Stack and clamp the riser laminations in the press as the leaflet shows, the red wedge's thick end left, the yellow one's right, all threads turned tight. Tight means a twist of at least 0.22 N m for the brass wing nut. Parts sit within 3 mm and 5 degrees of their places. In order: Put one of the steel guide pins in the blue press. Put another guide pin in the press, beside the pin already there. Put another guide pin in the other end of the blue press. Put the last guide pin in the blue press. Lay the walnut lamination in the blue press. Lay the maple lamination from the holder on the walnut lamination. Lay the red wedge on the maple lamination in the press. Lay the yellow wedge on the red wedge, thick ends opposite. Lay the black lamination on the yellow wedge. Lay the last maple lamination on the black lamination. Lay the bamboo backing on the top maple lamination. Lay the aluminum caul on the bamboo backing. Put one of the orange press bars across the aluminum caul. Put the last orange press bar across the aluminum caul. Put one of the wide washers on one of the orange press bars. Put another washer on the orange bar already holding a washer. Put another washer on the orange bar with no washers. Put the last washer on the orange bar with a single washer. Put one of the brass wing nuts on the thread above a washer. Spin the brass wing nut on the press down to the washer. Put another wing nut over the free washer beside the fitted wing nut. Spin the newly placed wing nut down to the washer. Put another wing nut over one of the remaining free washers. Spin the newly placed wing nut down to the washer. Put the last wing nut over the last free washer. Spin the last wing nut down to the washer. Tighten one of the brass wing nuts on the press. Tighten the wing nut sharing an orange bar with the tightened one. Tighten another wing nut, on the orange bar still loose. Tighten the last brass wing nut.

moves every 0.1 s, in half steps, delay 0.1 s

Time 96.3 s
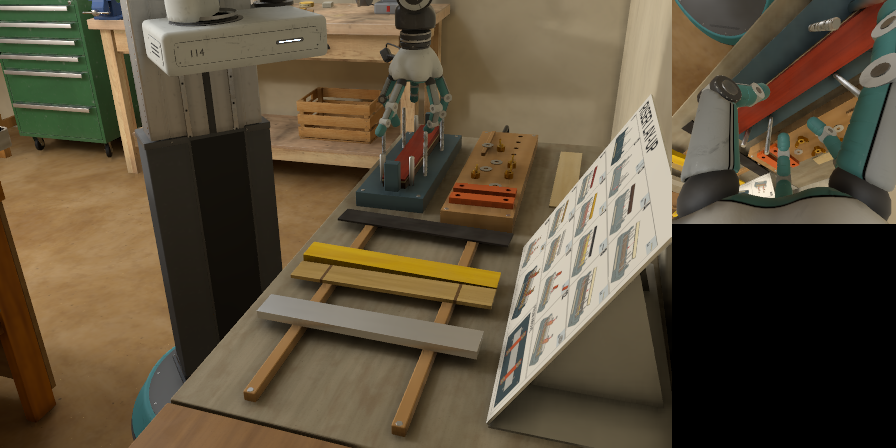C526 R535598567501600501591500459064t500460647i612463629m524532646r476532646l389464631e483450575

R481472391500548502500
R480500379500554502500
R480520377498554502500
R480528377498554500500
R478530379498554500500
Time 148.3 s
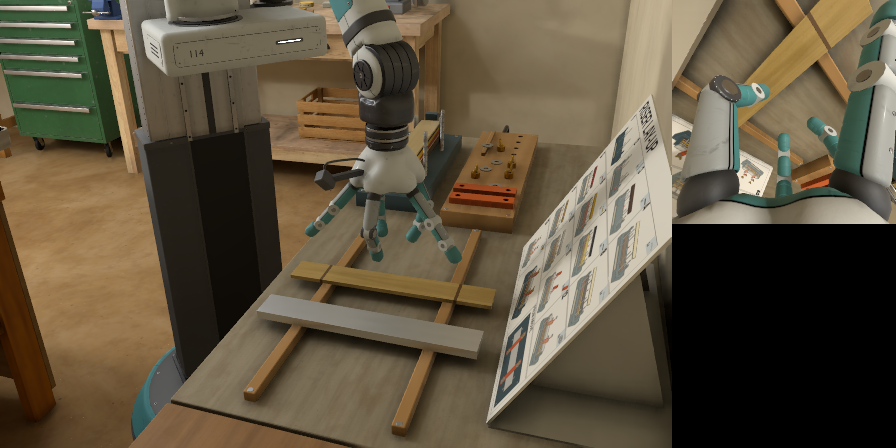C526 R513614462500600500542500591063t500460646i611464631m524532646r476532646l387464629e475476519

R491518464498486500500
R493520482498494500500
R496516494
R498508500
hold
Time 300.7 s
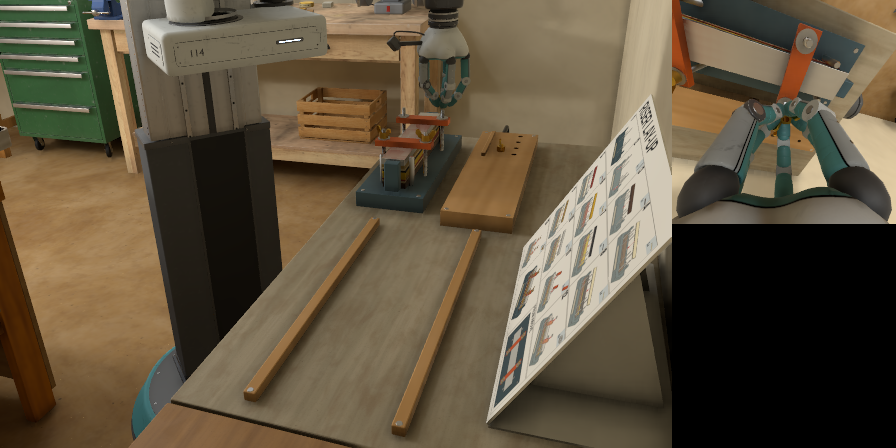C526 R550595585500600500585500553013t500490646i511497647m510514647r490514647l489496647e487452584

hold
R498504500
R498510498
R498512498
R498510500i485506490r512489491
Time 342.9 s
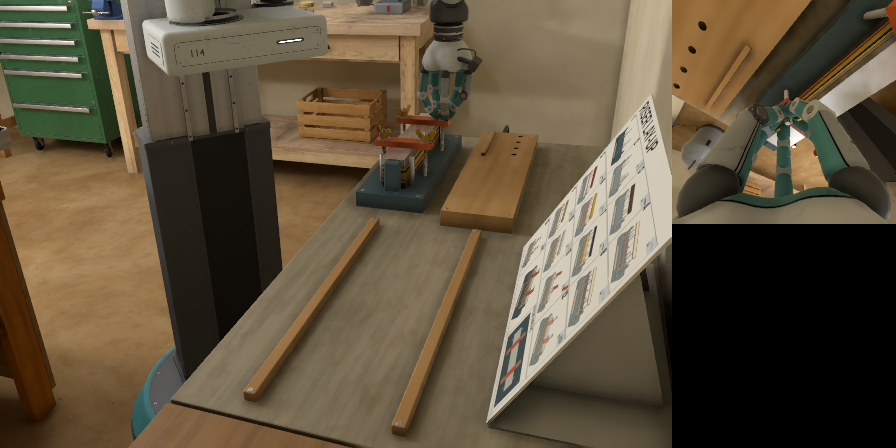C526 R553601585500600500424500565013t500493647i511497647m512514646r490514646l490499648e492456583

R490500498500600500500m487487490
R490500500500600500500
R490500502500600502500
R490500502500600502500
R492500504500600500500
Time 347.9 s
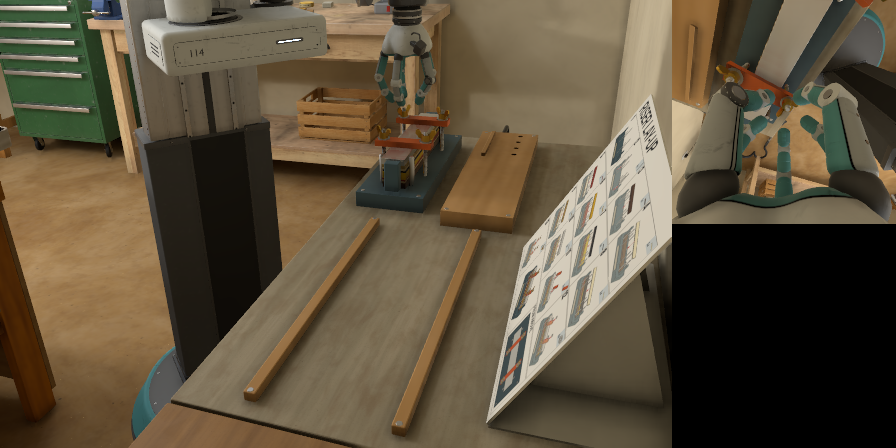C526 R533594592500600500428500569045t500469647i530490646m518525647r482525647l471491646e477446587

hold
hold
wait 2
R496506500500504500500t500503500i497501500m499498500r502498500l503501500
R496512500500506500500t500504499i497501499m497496499r503496498l503501499
R496520500502506500500t500508497i490503497m494491496r507491496l509503497
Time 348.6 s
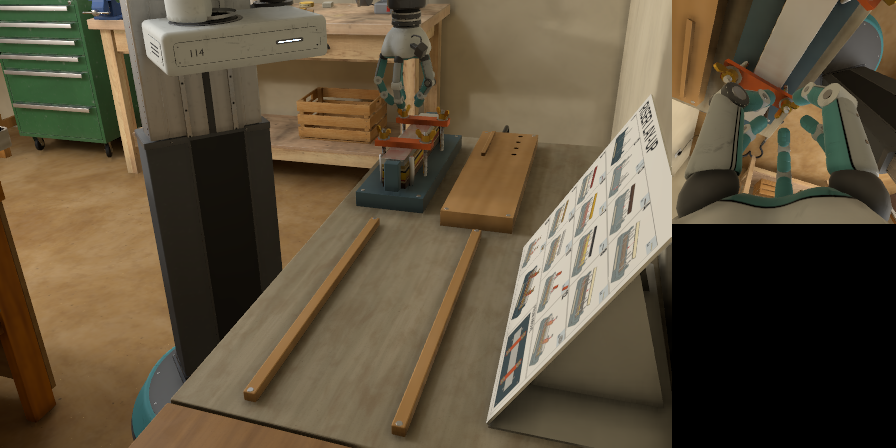C526 R533596592500600500427500568043t500470647i529490646m517524647r482524647l472491646e478446587

R496524500502506500500t500501500i499501500m499499500r501499500l501500500
R498522500t500503499i496501499m498497499r502497499l504501499
R498518500t500497502i503499502m503504502r497503502l497499502
R498510500t500498501
Rm502503501r498503501
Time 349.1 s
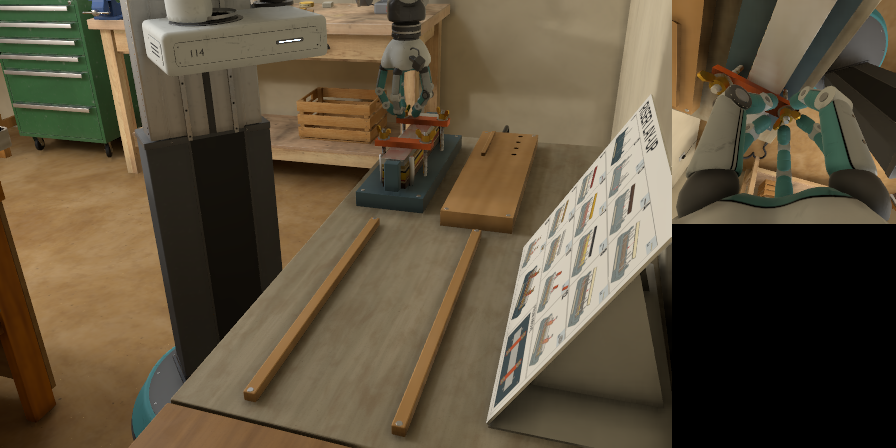C526 R532602592499600500429499571037t500473647i525492646m516521646r484521646l475492646e483450587

hold
Rt500502500i498501500m499499500r501499500l501500500
Rt500505500i495502500m497496500r503496500l505501500
Rt500505500
Rt500505500i495502500m497496500r503496500l505502500
Rt500505500i495502500m497496500r503496500l505502500
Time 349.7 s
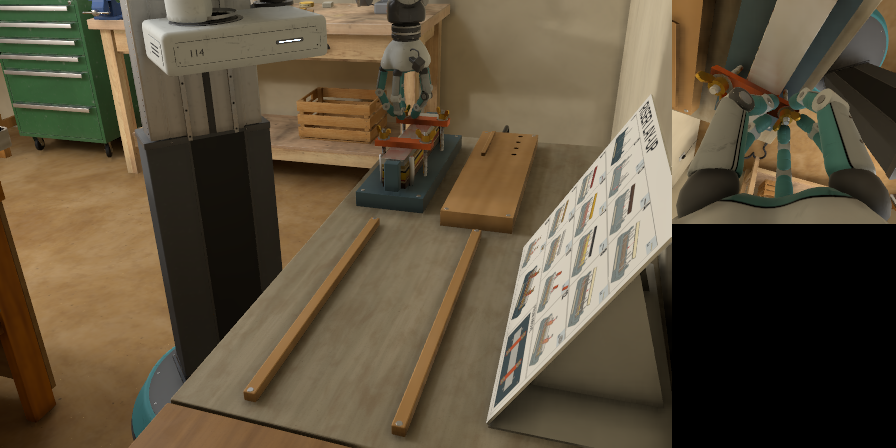C526 R532602592499600500429499571031t500477647i522493647m514519646r486519647l477492647e483450587

Rt500505500i495502500m497496500r503496500l505502500
Rt500505500i495502500m497496500r503496500l505502500
Rt500505500i494502500m497496500r503496500l505502500
Rt500505500i494502500m497496500r503496500l505502500
Rt500505500i494502500m500500499r500500499l506502500
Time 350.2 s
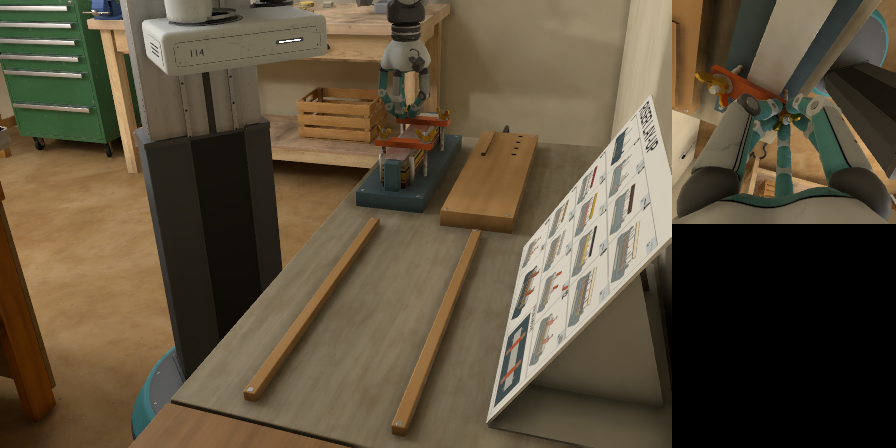C526 R532601592499600500429499571018t500485647i515495647m511515647r489515647l484495647e483450587

Rt500505500i494502499m500500499r500500499l506502499
Rt500505500i493502499l507503499
Rt500506500i498501499l507503499
Rl505502499
Rt500506496i490503494m495493496r505493496l509503494
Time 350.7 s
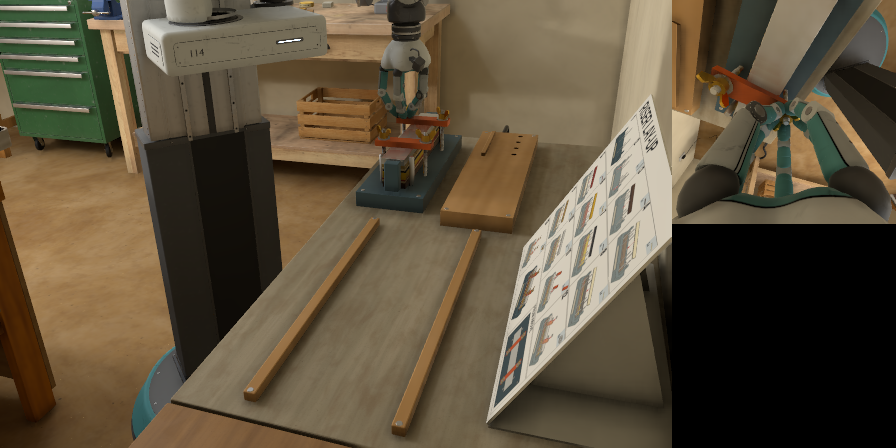C526 R533601592500600500429499571016t500490648i512497648m511516647r489516647l488496649e483450587

Rt500510492i482505489m490487492r510487492l516505489
Rt500514489i476507484m487483487r513483487l521507484
Ri478507485m488484488r513484488
Rt500512493i480506487m489486490r512487490l519506487
Rt500513492i479507486m488484489r513487489l520506486
hold
R496498500500506498500t500510494i483506489m491488492r511490493l516505490
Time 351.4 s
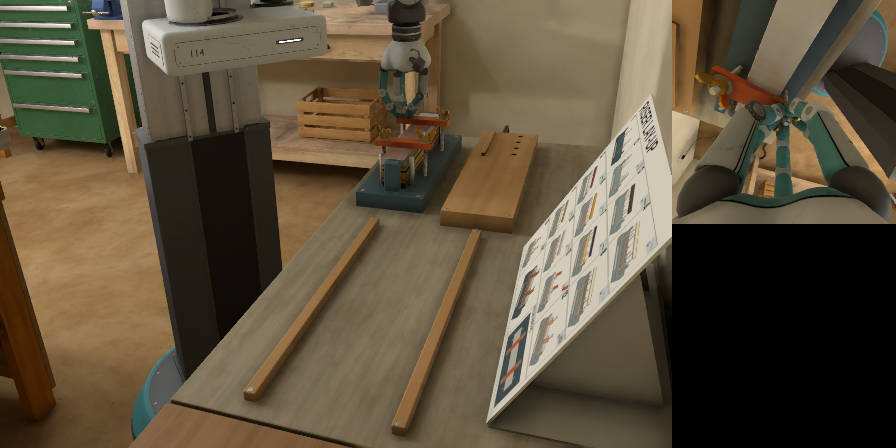C526 R532602592499600500429499571013t500491646i511496647m511514646r489513646l489496647e483450587

R496498500500542498500r511490492l517505489
R494498498500582500500i484505491m491489493r510492494l515504491
R492498498500600500500t500511494i483506489m488489492r510489492l517505489
R492498500498602500500t500512492i481509487m486489490r509485490l519505487
R492498500500602500500t500513492i479509485m485488489r510483489l520506486
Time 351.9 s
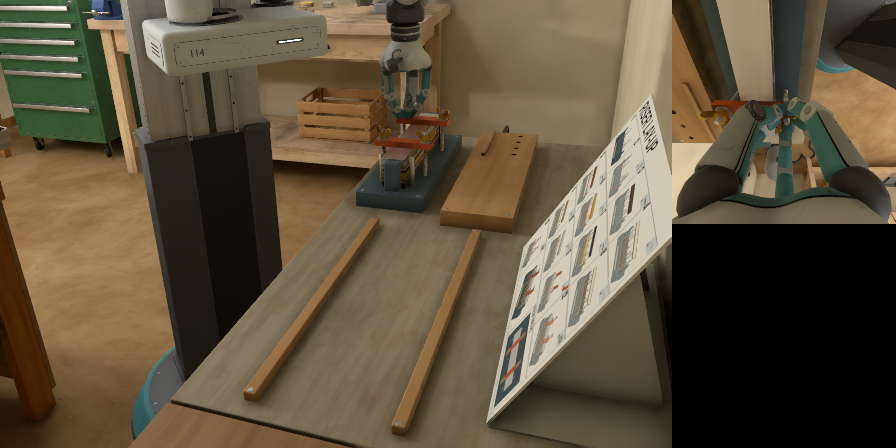C526 R532602592500600500482500598013t500491646i510495647m512512646r491515646l490496647e483449587

R492498502500602500500
R492498502500604500500m484488489
R492498504500604500500
R494498504500602500500r509482488
R494498504500596500500t500508495i487509491m488493493r505486492l515504491
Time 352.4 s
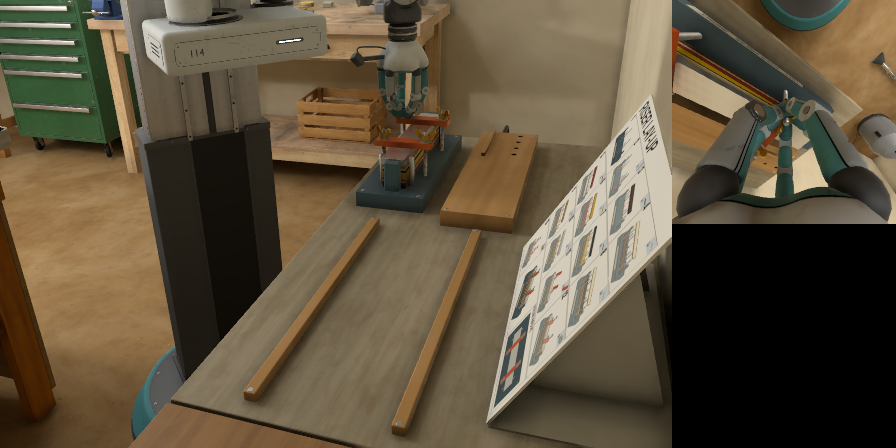C526 R531602592500600500577500564012t500492646i507492647m512512646r492516646l490496646e482449587

R496498504500560500500i489511491m487494493
R498498502500522500500t500510494i486510490m486492492r505483491l515506490
Rt500511493i483511488m485490491r506480489l517507488
Rt500512492i481512486m484489489r507479488l519507487
R498498502502504500500
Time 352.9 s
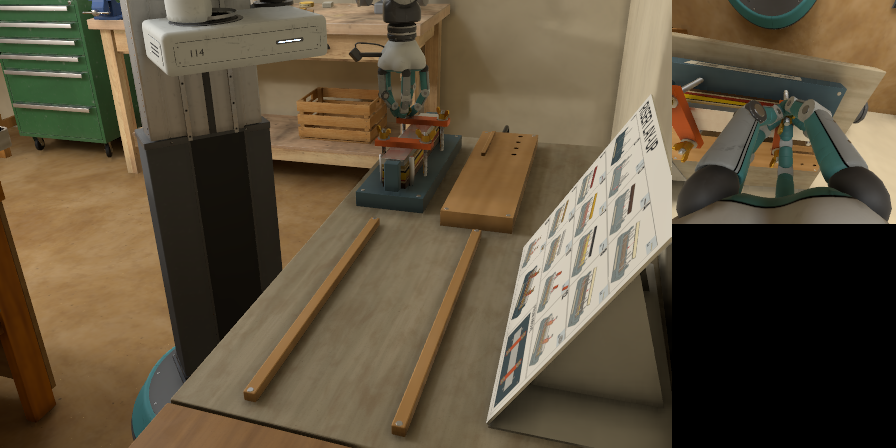C526 R530602592500600500591501541013t500492645i508492647m511513646r492516646l490496646e482449587

R498498502500532500500r506479488
R498498502500560500500
R498498504500572498500i483511487m485489490
R498500504500570498500i482510487l520507486
R498498502502546500500
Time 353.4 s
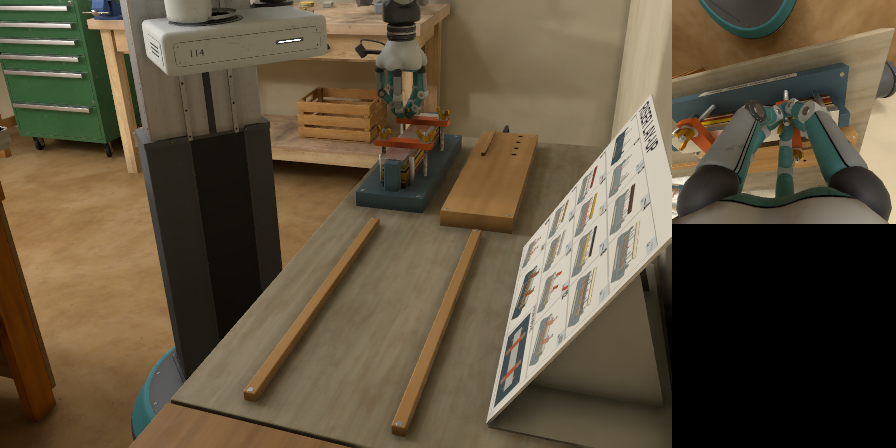C526 R530602593500600499600500499013t500492645i507494646m511513646r491516646l490497647e482449588

Rr506479488l521508485
Rm486488490
Rl520508486
R498498500500506500500r505478488l520508485
R498498502500534500500l518510486
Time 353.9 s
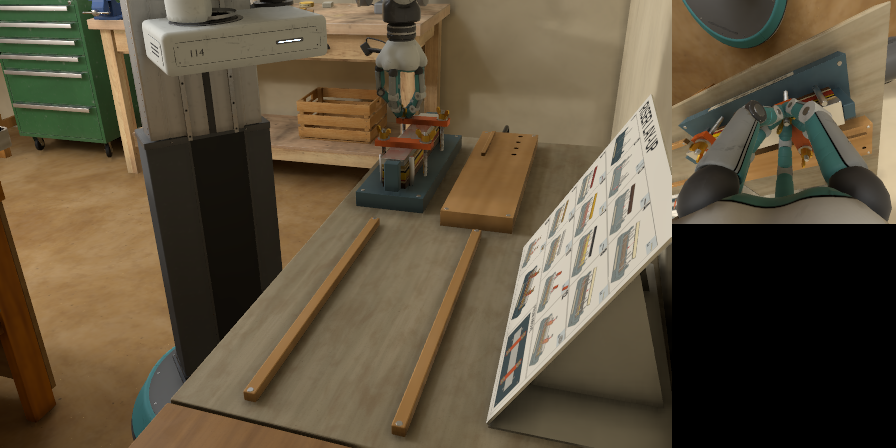C526 R530602593499600500599501485013t500493645i507495646m511514646r491516646l492495646e482449588

R500498502500562500500l518511486
R500498502500576500500
R500498502498574500500
R498498500498546500500m487488490l517512486
R498498500500516500500
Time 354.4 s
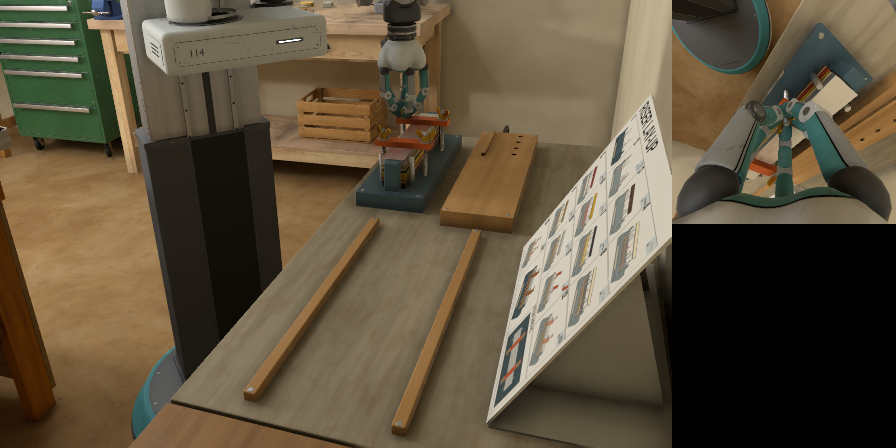C526 R531602594499600500576500435013t500493645i507495646m511514646r491516647l492496646e482449588

hold
Rl517511487
R498498500500502500500r504477488
R498498500500518500500
R500498500500544500500l517512487
R500498500500562500500r503476487l517512486
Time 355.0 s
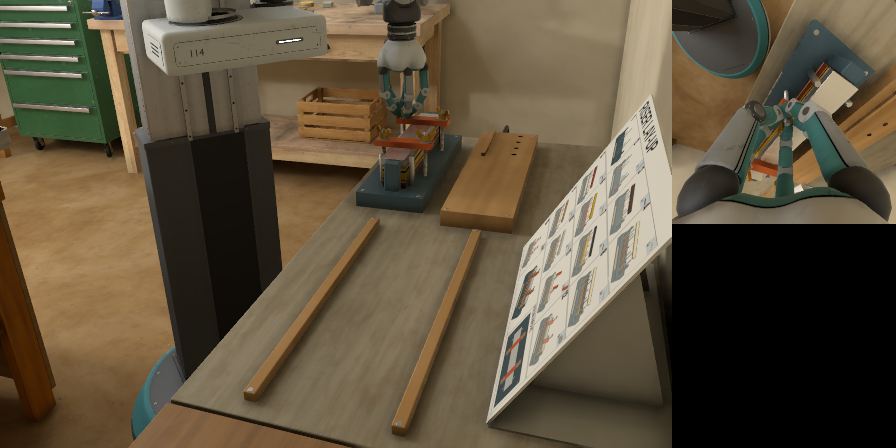C526 R531602594500600500571500429013t500493645i507494646m511513646r492517647l491497646e482449588

R502498500500568500500t500512493i485510489r500474487l519511485
R504500500500552500500i482511486m485486488r506478488l518504487
R504500498500526500500l518502488
hold
Rm483488489
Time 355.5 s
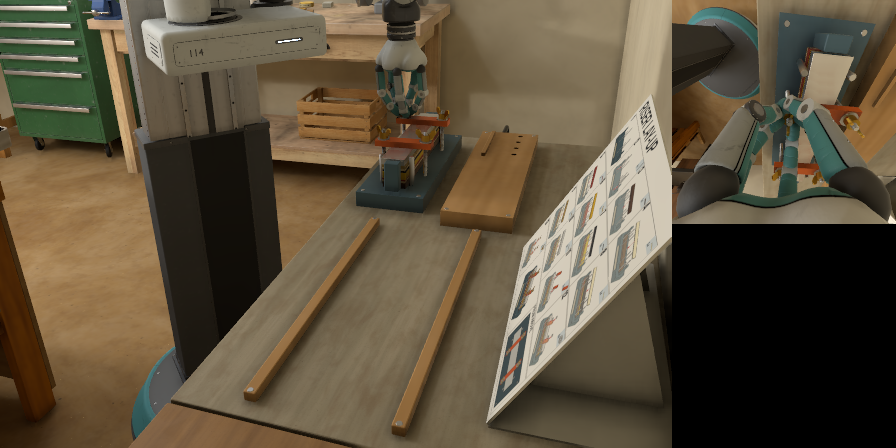C526 R530602594500600500534500406017t500491646i509489647m516510646r500521645l491501645e483449588

hold
Ri479514485m484489490r503479490
Rt500504496i486511490m488494494r500484493l510500493
Rt500490500i503506496m496505499r492495499l494495499
Rt500483500i515502498m502513501r486503501l484492501
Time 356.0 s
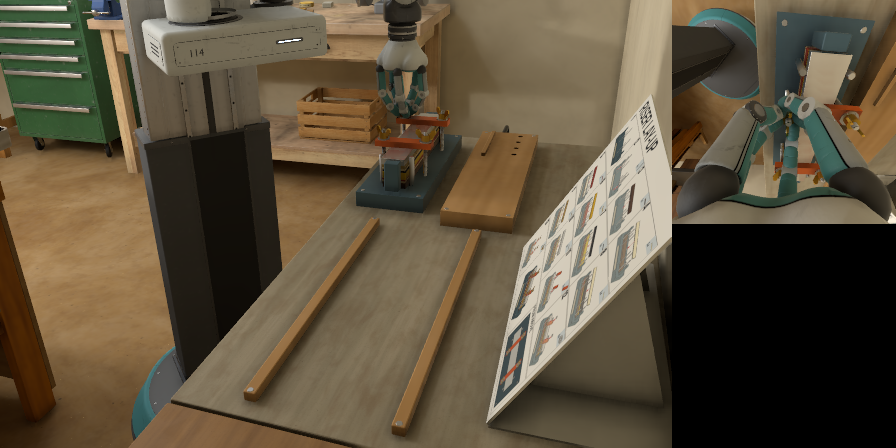C526 R531602594499600499533500406015t500491645i512488648m514509645r499520645l489499645e483449588

Rt500481502i516501499m503515502r485505502l482492502
Ri515502499m505513502r485506502l484493501
Ri508501500m503505501r486504502l493497501
R494498500i503501500m501501500r487501501
R498494500t500499500i500500501r495499500
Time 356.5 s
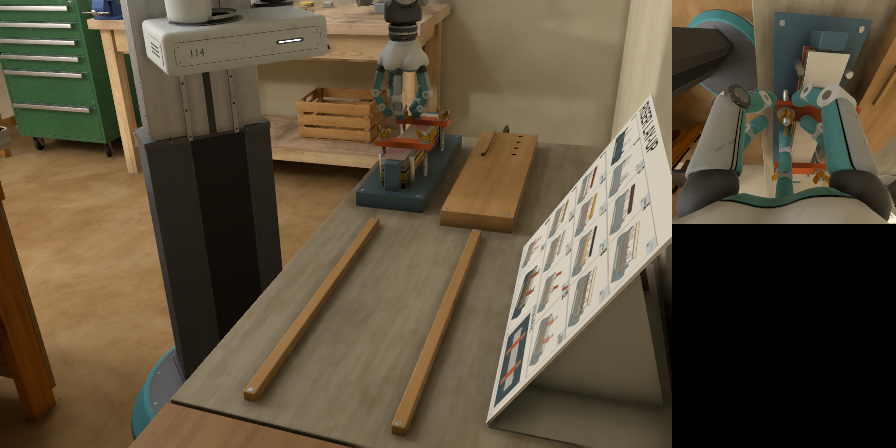C526 R531602594500600500533500405043t500472647i528491646m517524646r482526647l472490646e483449588

R498482500r502498500
R498468496t500497500i501499500m501501500r503500500l499500500
R503460478t500494500i505499500m503504500r501503500l495499500
R507462456t500491500i508498500m505507500r497506500l492498500
R514476436500502500500t500490500i510497500m506509500r495508500l490497500
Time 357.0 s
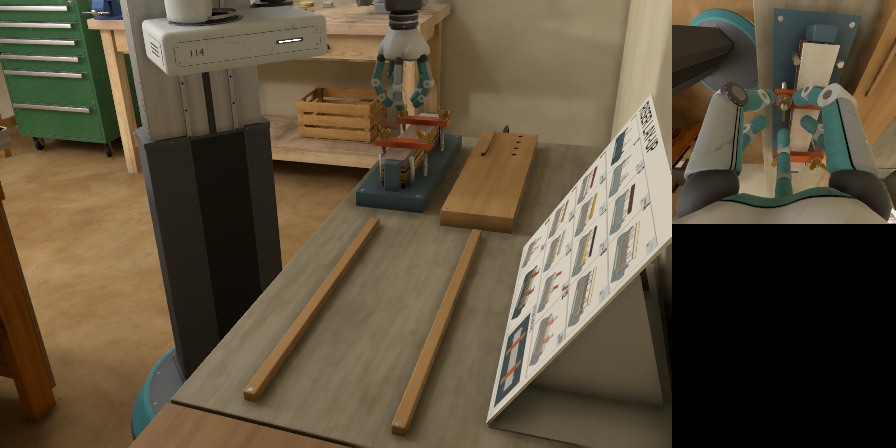C526 R532594589500600500533500406051t500466647i532490647m520527646r480527647l468490647e477445585

R516492422t500491500i509497500m506508500r495507500l491497500
R519500417500502500500r496505500
R517500416500502500500m502503500
R517498416
R516498418498502500500
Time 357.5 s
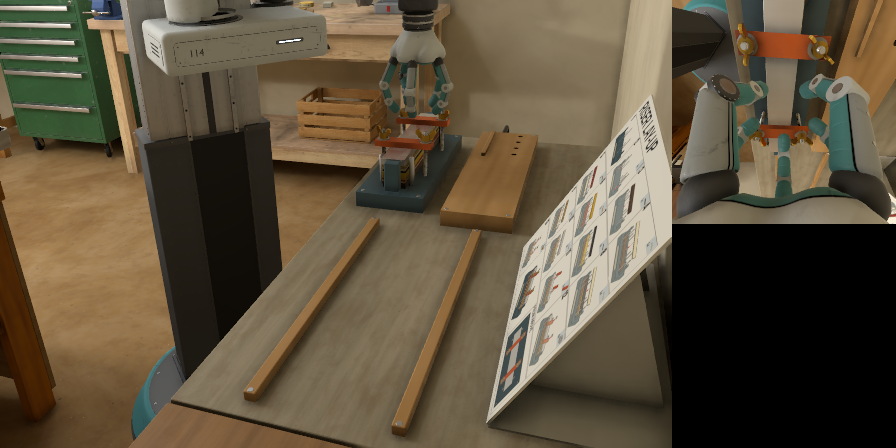C526 R537593570499600501531501405069t500457647i540487647m525534646r475534647l460487647e478447577

R516498418
R514500420498502500500
R512500430
R510502446
R505514468
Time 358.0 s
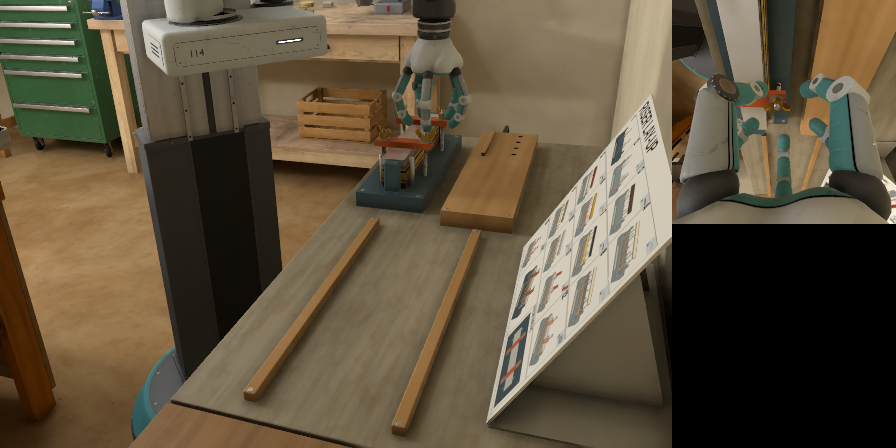C526 R541593549499600500530501405069t500457647i541487647m525535646r475534647l459487647e481450568

R500524488500502500500
R500526498
R500522498
R510512490
R521502483
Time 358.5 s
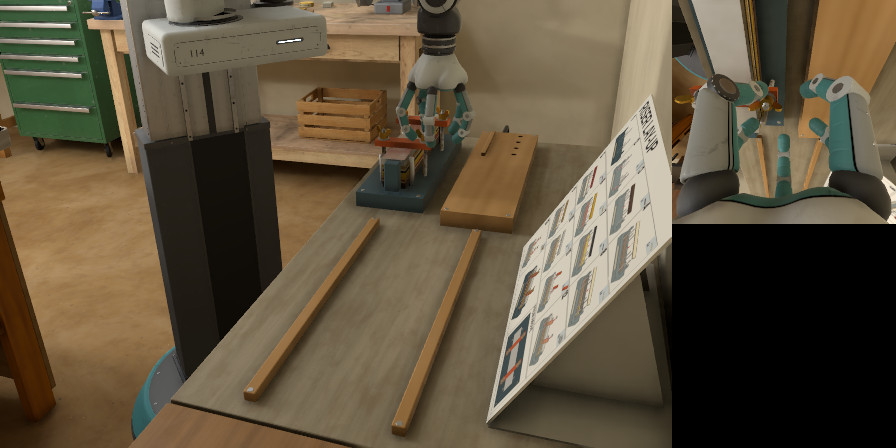C526 R543600545499600501529501404069t500457647i541487647m525535646r475534647l459487647e487454564

R517498472
R507498466
R491498466
R477498469
R467498481t500503499
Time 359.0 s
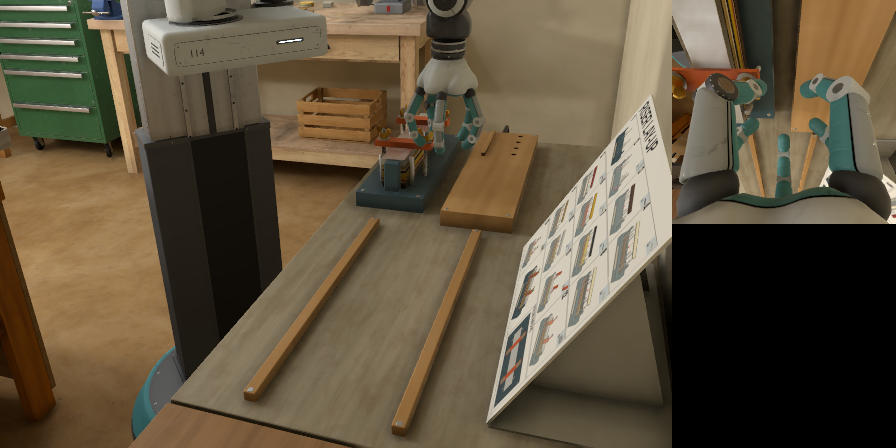C526 R545600537499600501529501404071t500455647i541487647m525535646r475534647l459487647e488456561

R460498493
R460498511t500503499
R465498523
R477500535t500498501
R493500540
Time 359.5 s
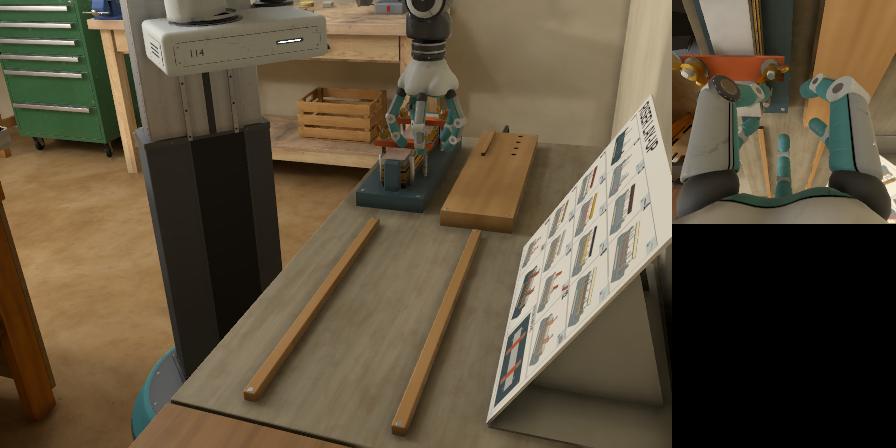C526 R536600539499600500529501404066t500461645i541487647m525535646r475534647l459487647e483453561

R507500536t500495501
R521498529t500495501
R530498517
R534498505500500498500t500496501
R532498489
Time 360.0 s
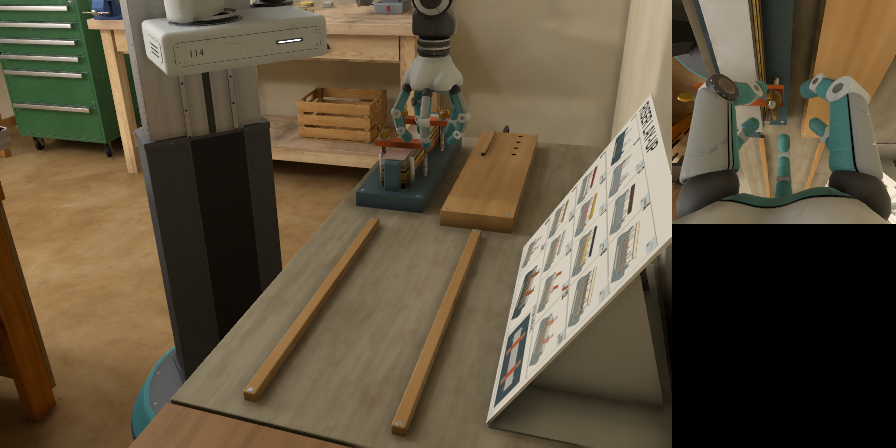C526 R541600545499600500529501404070t500456647i541487647m525535646r475534647l459487647e485453564

R527498479
R515498482t500503500
Rt500505499
Rt500506499
Rt500506499
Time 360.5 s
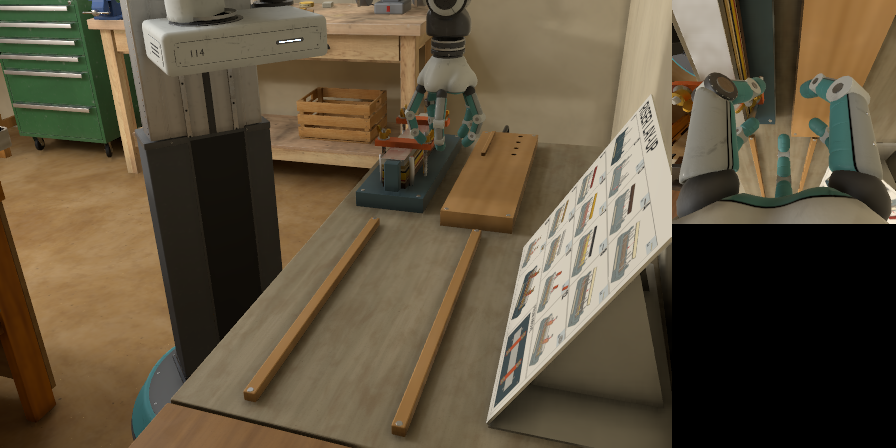C526 R546600542500600500529501404072t500453647i541487647m525535646r475534647l459487647e488456563

Rt500506499
R498496500t500506499
R498484500
R496472500500492500500t500505498
R492470504500462500500
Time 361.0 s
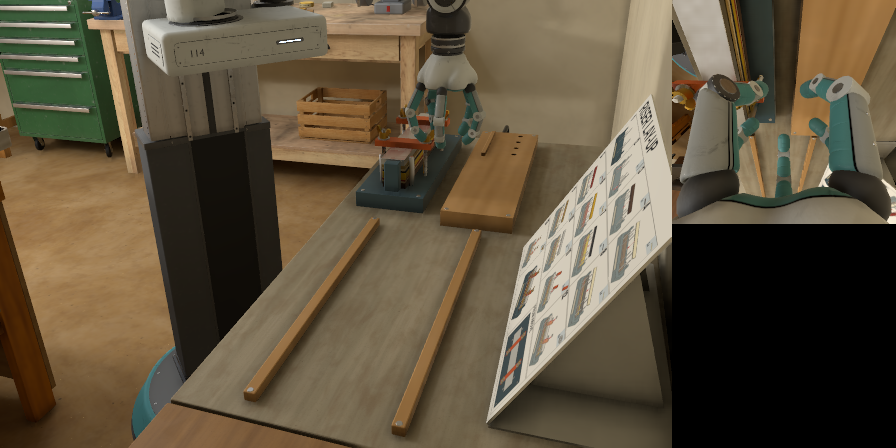C526 R546598542500600500530500404069t500457647i541487647m525535646r475534647l459487647e487455563

R490476506500428500500t500502499i498500500m499499500r501498500l502501500
R492484508500408500500t500499501i495501500m497496500r503496500l505502500
R492490508500402500500t500498501i492503500m495493500r505493500l509503500
R490494508500400500500i490503500m494491500l505501500
R488496508500400500500i495502500m497496500r503496500l505501500
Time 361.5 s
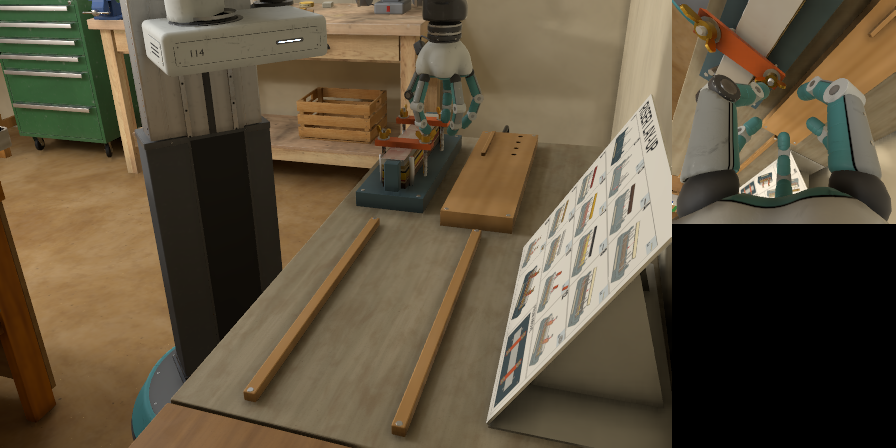C526 R545594544500600500587500450061t500459646i535488647m522530647r478530647l465489647e484452565

R490496508500400500500i495501500m497496500r503496500l505501500
R490496508500398500500t500505499i495502498m497496498r504495498l507502498
R490498510500398500500t500515495i481506491m489484491r512484491l520507491
R490498510500400500500t500502500i499500500m499499500r501499500l501501500
R490498508500400500500t500501501
